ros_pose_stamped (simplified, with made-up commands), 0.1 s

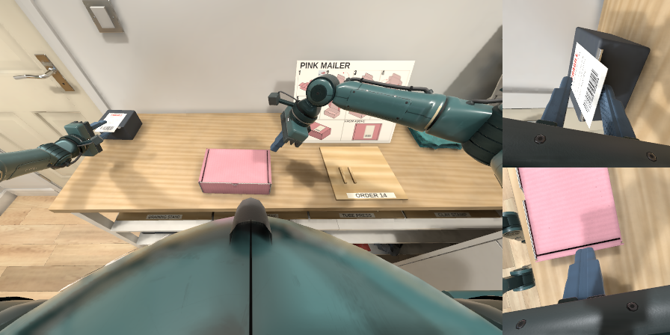R 496 -74 961, 2 43 -90, 100 -2 1, 0. L 648 561 906, 95 -6 -31, -31 2 -95, 34. Base. Head 0 53. Camera 103 0 1372, 61 0 -80, 0 -100 0
right_pose: {position: {x: 0.4958, y: -0.0740, z: 0.9607}, orientation: {x: -0.697, y: -0.682, z: -0.160, w: 0.151}}
right_gripper: {position: 0.0000}
left_pose: {position: {x: 0.6485, y: 0.5614, z: 0.9059}, orientation: {x: -0.554, y: 0.589, z: -0.428, w: 0.404}}
left_gripper: {position: 0.0335}
base: {forward: 0.0000, left: 0.0000, turn_left: 0.000}
head: {pan: -0.002, tilt: 0.921}

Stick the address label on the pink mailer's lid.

right_pose: {position: {x: 0.4960, y: -0.0742, z: 0.9606}, orientation: {x: -0.697, y: -0.682, z: -0.160, w: 0.151}}
right_gripper: {position: 0.0005}
left_pose: {position: {x: 0.6483, y: 0.5618, z: 0.9064}, orientation: {x: -0.555, y: 0.589, z: -0.427, w: 0.404}}
left_gripper: {position: 0.0265}
head: {pan: -0.003, tilt: 0.920}
